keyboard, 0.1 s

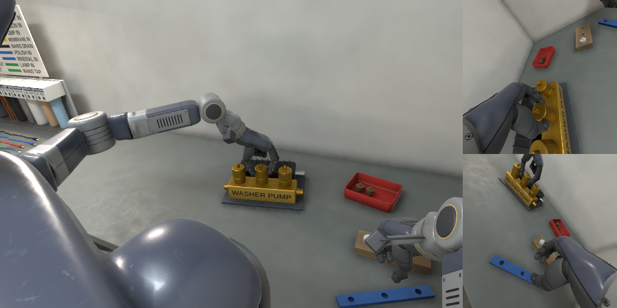R 248 499 374, 0 100 0, 0 0 100, 28, tips 15 26 125, 24 68 126, 7 69 126, -10 41 66, -22 39 59. L 32 490 716, 0 100 0, -99 0 -15, 31, tips 14 -24 124, 24 -70 125, 6 -70 125, -10 -41 57, -22 -41 51. Base. Camera 594, -6 51 86, 99 11 0

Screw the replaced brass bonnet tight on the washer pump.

L> w1 e9 x15
